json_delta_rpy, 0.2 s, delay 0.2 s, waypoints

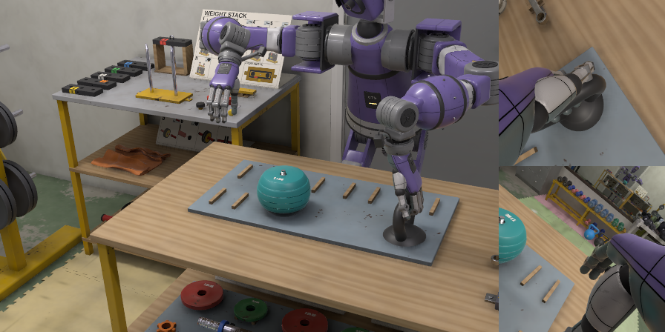R 479 -269 203, 15 4 -99, 98 16 15, 80, tips 15 -1 124, 21 94 125, 4 95 125, -12 95 121. L 611 209 94, 1 -53 -85, 4 -85 53, 0, tips 64 -96 80, 24 -83 106, 5 -85 111, -14 -81 107. Base. Camera 1889 553 831, -79 -43 -43, -46 89 -4

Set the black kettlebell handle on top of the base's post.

{"right": {"position": {"x": -1.2, "y": -1.0, "z": 0.7}, "rotation": {"roll": 0.3, "pitch": -4.6, "yaw": 8.8}, "thumb": {"thumb_x": 0.0, "thumb_y": 0.1, "thumb_z": 0.0}, "index": {"index_x": 0.0, "index_y": 0.2, "index_z": 0.0}, "middle": {"middle_x": 0.0, "middle_y": 0.6, "middle_z": -0.1}, "ring": {"ring_x": 0.6, "ring_y": 0.0, "ring_z": -0.4}}, "left": {"position": {"x": -8.3, "y": -49.3, "z": 50.0}, "rotation": {"roll": 0.8, "pitch": -0.3, "yaw": -6.8}, "thumb": {"thumb_x": 0.6, "thumb_y": 0.5, "thumb_z": 0.0}, "index": {"index_x": -0.2, "index_y": 2.9, "index_z": -1.3}, "middle": {"middle_x": -0.2, "middle_y": -0.6, "middle_z": 0.6}, "ring": {"ring_x": 0.9, "ring_y": 4.6, "ring_z": -1.9}}, "base": {"forward": 0.1, "left": 0.0, "turn_left": 0.0}}
